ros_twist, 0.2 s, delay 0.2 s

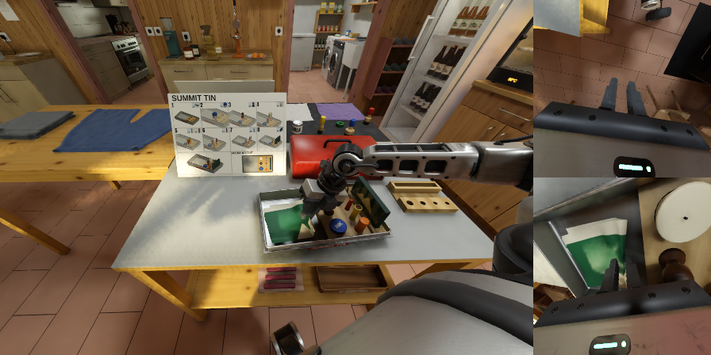R 351 -273 29, 9 28 -95, -27 -92 -30, 13. L 320 340 187, 0 0 -100, -92 39 0, 18. Base. Head -24 43. Camera 116 -34 472, 67 -30 -68, -41 -91 0

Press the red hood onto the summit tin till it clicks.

right_twist: {linear: {x: -0.006, y: -0.014, z: 0.045}, angular: {x: 0.00, y: 0.00, z: 0.00}}
right_gripper: {position: 0.016}
left_twist: {linear: {x: 0.000, y: 0.000, z: 0.000}, angular: {x: 0.00, y: 0.00, z: 0.00}}
left_gripper: {position: 0.018}
cmd_vel: {linear: {x: 0.000, y: 0.000}, angular: {z: 0.00}}
head: {pan: 0.00, tilt: 0.00}
